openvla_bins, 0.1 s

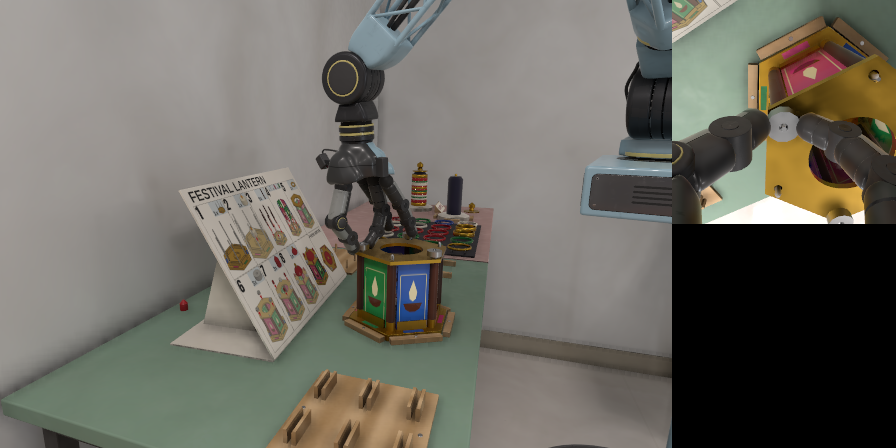R 47 28 789, 6 96 28, 75 -23 62, 18, tips 0 -22 175, 30 103 173, 0 19 177, -30 102 173. Camera 357, 0 -98 -21

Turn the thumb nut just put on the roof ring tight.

128 128 128 128 141 131 6 128 128 128 128 127 129 128 128 128 128 129 127
